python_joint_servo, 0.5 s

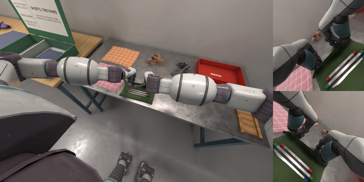R joints 90 23 -104 113 17 -71 86, 604 137 64, 17 3 -99, 92 37 17, 0, tips 21 53 151, 34 67 154, 6 65 152. L joints 66 69 -80 126 14 -55 72, 589 260 63, 17 2 -99, -98 14 -16, 0, tips 17 -51 153, 29 -61 154, 5 -64 155. Torso joints 513. Base. Head 24 57. Camera 155 28 671, 49 22 -84, 41 -91 0
right.servo_j([1.563, 0.394, -1.812, 1.968, 0.305, -1.240, 1.504])
right.gripper.move(0.000)
right.move_thumb(0.021, 0.053, 0.151)
right.move_index(0.034, 0.067, 0.154)
right.move_middle(0.006, 0.065, 0.152)
left.servo_j([1.155, 1.199, -1.392, 2.203, 0.245, -0.956, 1.257])
left.gripper.move(0.000)
left.move_thumb(0.017, -0.051, 0.153)
left.move_index(0.029, -0.061, 0.154)
left.move_middle(0.005, -0.064, 0.155)
torso.move(0.513)
base.move(0.000, 0.000, 0.000)
head.move(0.421, 1.001)

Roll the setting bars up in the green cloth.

right.servo_j([1.545, 0.383, -1.815, 1.899, 0.288, -1.189, 1.493])
right.move_thumb(0.025, 0.077, 0.139)
right.move_index(0.029, 0.048, 0.145)
right.move_middle(0.006, 0.061, 0.149)
left.servo_j([1.150, 1.166, -1.398, 2.133, 0.232, -0.918, 1.251])
left.move_thumb(0.025, -0.084, 0.138)
left.move_index(0.028, -0.039, 0.144)
left.move_middle(0.007, -0.052, 0.149)
head.move(0.420, 1.001)
